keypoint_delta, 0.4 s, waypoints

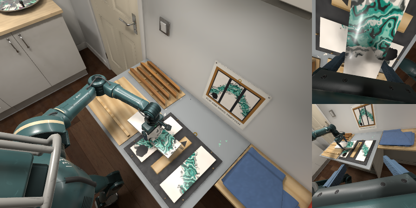R 74 652 -150, 24 48 84, 94 12 -33, 110. L -20 862 401, 0 100 0, -69 0 -72, 103. Base. Camera 958, 0 83 56, 100 1 0

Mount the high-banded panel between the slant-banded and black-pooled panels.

R500500500 L540502462564501477436501522 B500500500
